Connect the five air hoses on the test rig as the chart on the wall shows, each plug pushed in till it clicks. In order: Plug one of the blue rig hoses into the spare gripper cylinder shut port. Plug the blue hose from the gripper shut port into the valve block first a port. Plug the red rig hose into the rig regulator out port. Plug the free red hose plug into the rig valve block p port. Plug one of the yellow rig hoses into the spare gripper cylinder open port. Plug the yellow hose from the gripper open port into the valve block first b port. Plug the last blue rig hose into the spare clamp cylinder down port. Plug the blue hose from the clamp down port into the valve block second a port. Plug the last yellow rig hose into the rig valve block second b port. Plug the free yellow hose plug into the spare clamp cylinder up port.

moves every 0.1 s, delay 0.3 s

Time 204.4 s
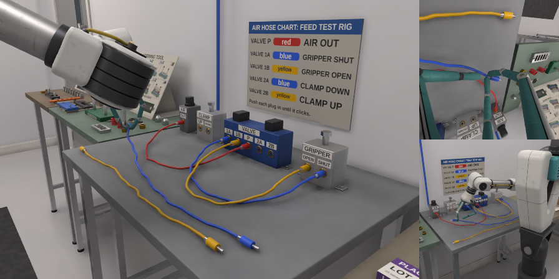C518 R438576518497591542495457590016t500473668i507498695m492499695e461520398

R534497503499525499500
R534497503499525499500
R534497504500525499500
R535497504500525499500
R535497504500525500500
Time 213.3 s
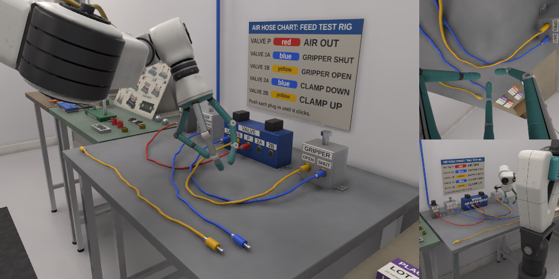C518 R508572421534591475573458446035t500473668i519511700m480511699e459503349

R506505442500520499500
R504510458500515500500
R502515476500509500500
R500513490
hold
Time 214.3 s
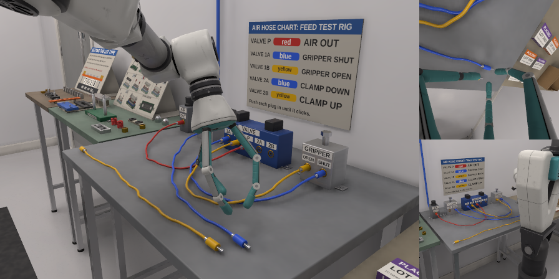C518 R512578390523590464548457423035t500473668i519511700m480511699e457482337

R498504500500499500500
R497511500500498500500
R497520500500497500500
R497525500500496500500
R497527500
R497524500
R497521501
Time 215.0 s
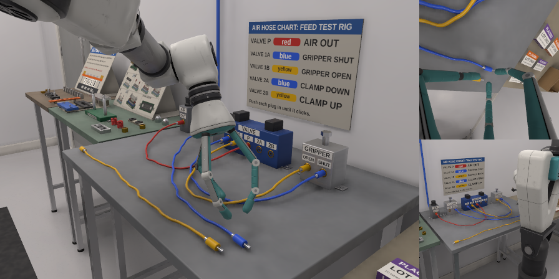C518 R512583390524590464550457425035t500473668i519511700m480511699e457486338

R498516500500499499500
R498510500
hold
R499500500500500500500
R499499500
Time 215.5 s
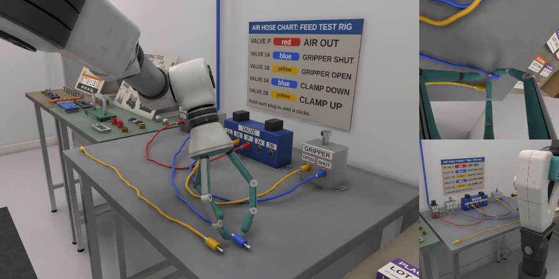C518 R511592390525590465552457426035t500473668i519511700m480511699e457492339

hold
hold
Ri481489494m519490495
Ri479488492m520489493
Ri480488492m519489493
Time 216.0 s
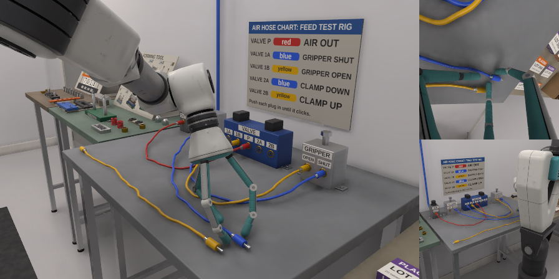C518 R511593390525590465552457426035t500473668i519511700m480511699e457492339

Ri480490491m520491491
Ri478492490m523493490
Ri478495490m522496490
Rm521498491
Ri478497491
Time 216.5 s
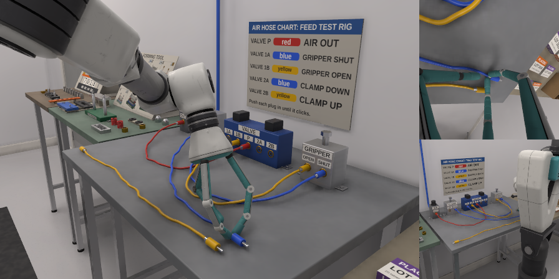C518 R511593390525590465552457426015t500473668i507499695m492499695e457492339

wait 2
R498491500500499500500
R498482501500498500500
R499469503500496500500
R499462506500493500500
R500462516500488500500
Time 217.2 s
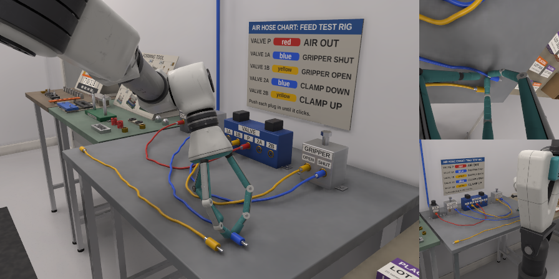C518 R511591390525590465552457427015t500473668i507499695m492499695e457490338

R501468526500483500500
R501479535500479501500
R502488540500477501500
R502494541500476501500
R503496542500476500500
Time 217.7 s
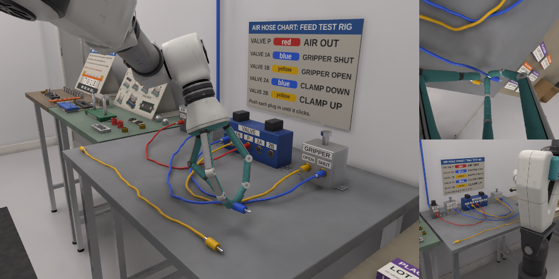C518 R512578398531590470565457437015t500473668i507499695m492499695e457485338

R503497541500476500500
R503497541500476500500
R503497541500476500500
R503498541501477500500
R503497542501477500500
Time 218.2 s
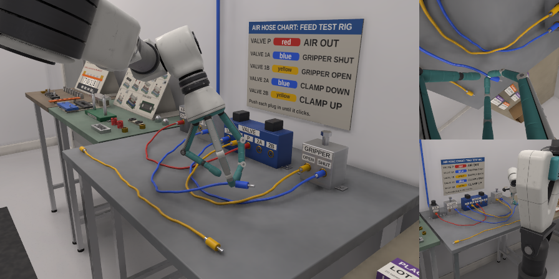C518 R514577416538591482583458463015t500473668i507499695m492499695e458496343

R503497542501476500500
R503497541500476500500e504512516
R503497541500476500500e504510516
R503497541501476500500
R504497541501476500500
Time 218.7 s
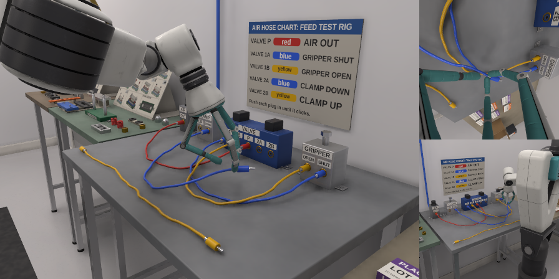C518 R516576434541591496591458493015t500473668i507499695m492499695e459504350

R504497541501476501500
R504497541500476501500
R504497541500477500500
R505497542501477500500
R506499542501477500500
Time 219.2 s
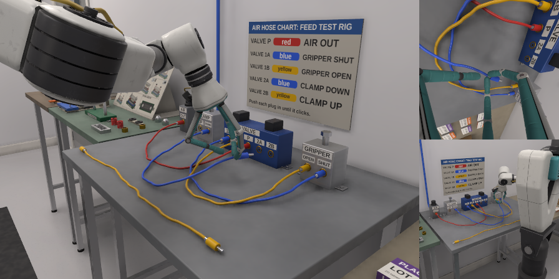C518 R517576452539591510588460524015t500473668i507499695m492499695e461509358

R508504542500477500500
R511512537500482500500
R513518531500487500500
R512520521
R510518513
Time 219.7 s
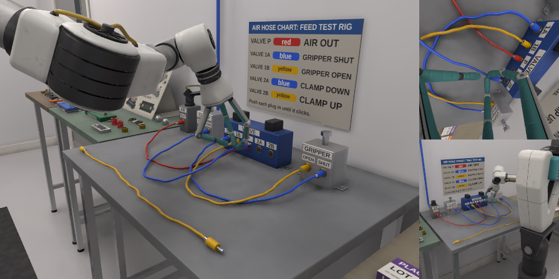C518 R520577471533592522576460551015t500473668i507499695m492499695e462514369

R506512507
hold
hold
hold
hold
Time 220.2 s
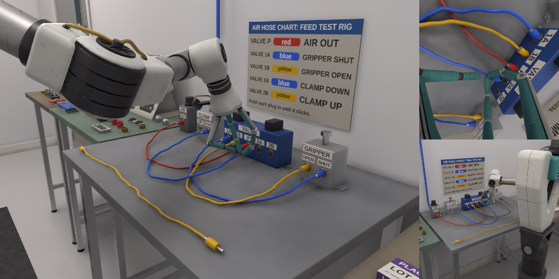C518 R524584477532592524573460555015t500473668i507499695m492499695e461517376

hold
R499498499500499500500
hold
hold
R498498500
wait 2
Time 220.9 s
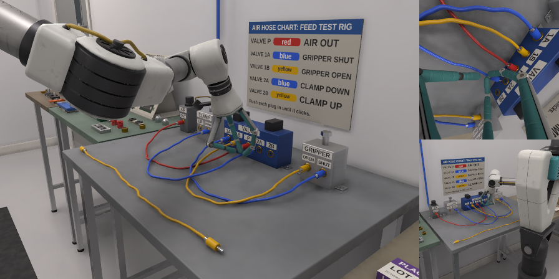C518 R524584477531592525573460556015t500473668i507499695m492499695e462517376

hold
R504499504499500502500
R510498509498499503500
R514498512497499503500
R514497513498499502500
R515497513
R516496513
R519495515
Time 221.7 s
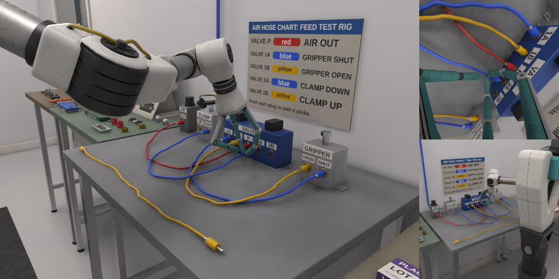C518 R528585479529593523573464557015t500473668i507499695m492499695e462517383

R521495517
R522495517
R522495517
R518495514
R513494511
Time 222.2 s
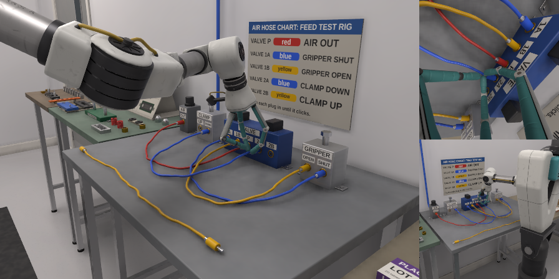C518 R533584484527594522574465558027t500473668i506486691m492486691e463517393

R506495505
R499496500
R494497496e502499484
R491498494
R493498495501500499500
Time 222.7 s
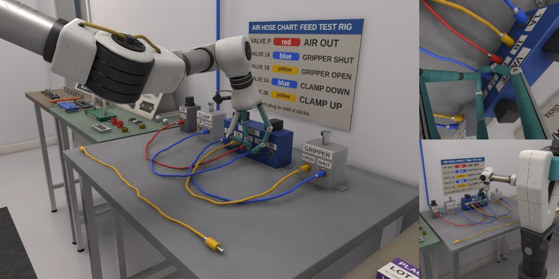C518 R536584486527594521574466558040t500473668i507475688m492475688e463517396

hold
hold
hold
R501497502
hold
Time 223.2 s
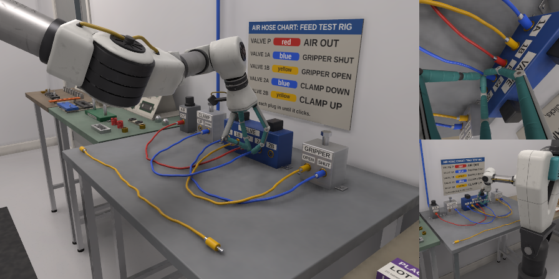C518 R533584484527594521574465558023t500473668i507489692m492489692e463516391

R500497501
R499497500
R497497499
R496498498
hold
hold
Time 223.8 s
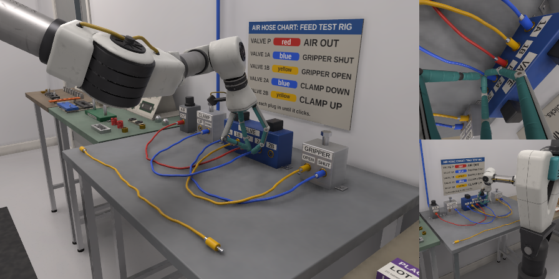C518 R532584483527594522574465558021t500473668i507491693m492491693e463516390

R498497500
R499497500
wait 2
Ri513508501m487507501
Ri512507500m488507500
Ri512507500m488507500
Ri514510502m487510502
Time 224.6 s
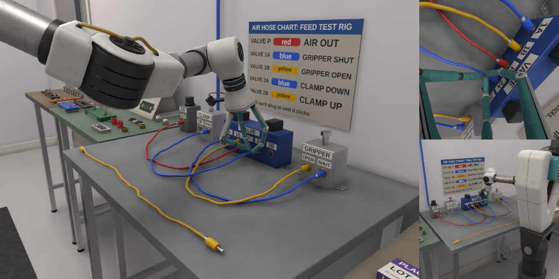C518 R532584483527594522574465558017t500473668i506495694m492495694e463517389

Ri505508504m496508504
Ri500506505m501506505
Ri496503503m506503503
Ri497501502
Ri498501501m502501501
